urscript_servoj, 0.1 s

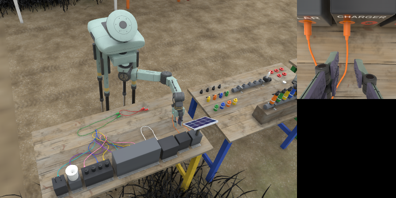R joints -56 95 73 76 -87 -97 -20, 837 193 934, 21 0 -98, 0 -100 0, 26. Torso joints 598. Base. Camera 1795 -621 2399, -62 35 -71, 42 90 7
servoj([-0.9850, 1.6644, 1.2664, 1.3250, -1.5128, -1.6859, -0.3447])
rq_move(200)
set_torso([0.598])
set_base([0.000, 0.000, 0.0000])

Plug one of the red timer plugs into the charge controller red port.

servoj([-0.9998, 1.6606, 1.2643, 1.3598, -1.5104, -1.6898, -0.3893])
set_base([0.000, 0.000, 0.0002])
